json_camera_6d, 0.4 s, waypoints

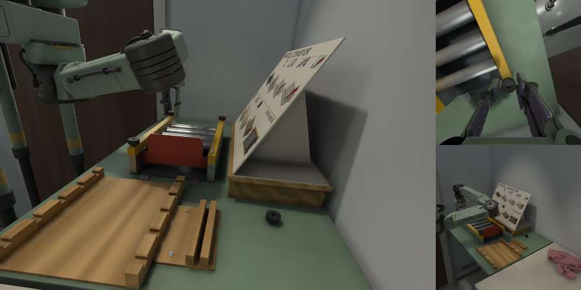R -175 -129 806, -7 93 36, -89 -22 40, 32. Base. Camera 268, 7 -93 -36
{"arm": {"position": [-0.175, -0.129, 0.806], "rotation": [-0.448, 0.290, -0.846, -0.891, -0.220, 0.397], "gripper": 0.032}, "base": [0.000, 0.000, 0.000]}

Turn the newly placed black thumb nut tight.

{"arm": {"position": [-0.175, -0.130, 0.806], "rotation": [-0.617, 0.240, -0.749, -0.784, -0.271, 0.559], "gripper": 0.020}, "base": [-0.001, 0.000, 0.000]}
